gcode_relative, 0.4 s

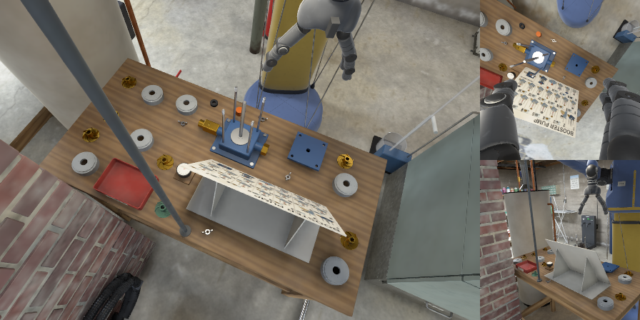R 663 -196 423, 0 0 -100, 0 100 0, 152, tips 0 -92 177, 15 90 178, -15 90 178. Base. Camera 1121 -375 900, -42 5 -91, -1 100 6

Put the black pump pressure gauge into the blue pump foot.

G91 G1 X1.1 Y-0.8 Z-0.7
M100 (base) -0.3 79.2 -10.5
